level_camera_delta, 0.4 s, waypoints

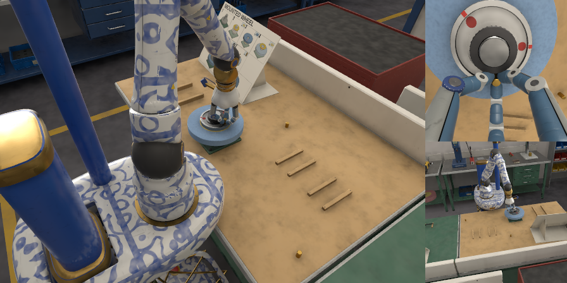R 43 653 776, 3 99 13, 94 -7 32, 6, tips 0 -11 146, 10 5 146, -9 6 146. Base. Camera 759, 0 70 72, 100 0 0

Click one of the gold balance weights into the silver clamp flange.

R501489500500500500503t500499500i502501500m499501500 B500500500
